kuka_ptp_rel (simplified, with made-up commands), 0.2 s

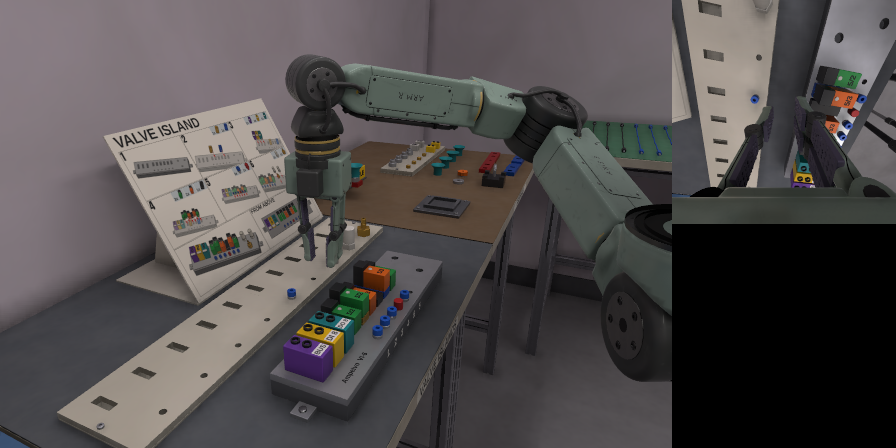R joints 64 110 -73 104 -66 101 125, 671 -61 103, -1 0 -100, -99 -17 1, 27. Torso joints 575. Base. Camera 333 535 425, 43 -82 -38, -89 -46 -2

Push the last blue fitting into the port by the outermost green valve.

PTP_REL {A1 -3.93, A2 -0.91, A3 -3.53, A4 -3.76, A5 -2.43, A6 -1.50, A7 -1.08}
